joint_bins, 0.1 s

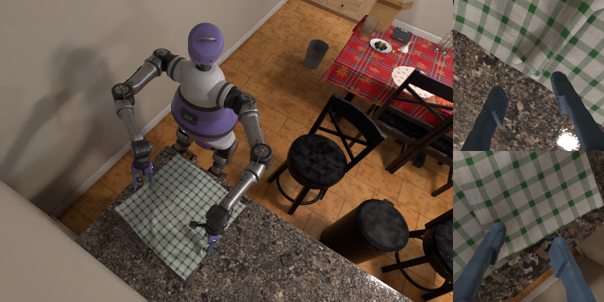R joints 93 -3 -90 57 -99 75 22, 619 78 76, 31 15 -94, 62 -78 8, 55. L joints 99 46 -103 52 95 -75 -44, 662 480 76, 24 3 -97, -74 -64 -20, 55. Torso joints 223. Camera 927 593 1249, -50 -21 -84, -54 84 11

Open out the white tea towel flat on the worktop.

128 128 128 128 128 128 128 139 128 128 127 128 128 128 128 139 135
